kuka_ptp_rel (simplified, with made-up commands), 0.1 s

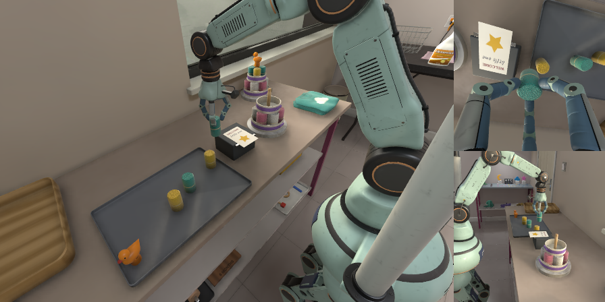R joints -10 22 89 -1 64 -61, 513 87 208, 0 0 -100, 32 95 0, 35, tips 0 -25 145, 22 13 146, -22 13 145. Torso joints 311. Base. Camera 9 504 595, 56 -52 -64, -71 -71 -5

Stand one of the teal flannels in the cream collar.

PTP_REL {A1 2.57, A2 -0.75, A3 0.46, A4 0.19, A5 0.29, A6 -2.40}
GRIP(19.9)
